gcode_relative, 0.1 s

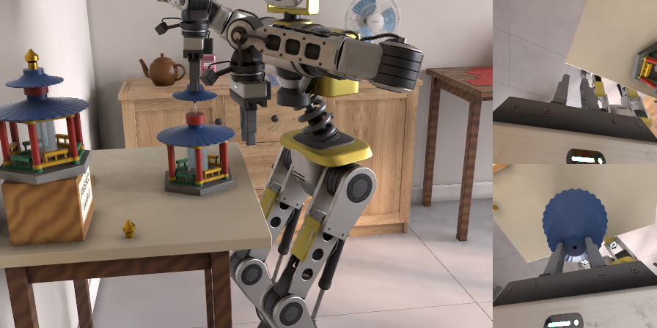R 306 -25 1064, 4 -3 -100, -42 -91 1, 39. L 320 310 1013, 0 0 -100, -17 -98 0, 22. Base. Camera 825 1357 1358, -41 -85 -33, -90 44 -2

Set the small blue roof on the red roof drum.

T1 G91 G1 X0.4 Y-0.4 Z-2.3 A-0.2 B-0.3 C0.0 S28.9
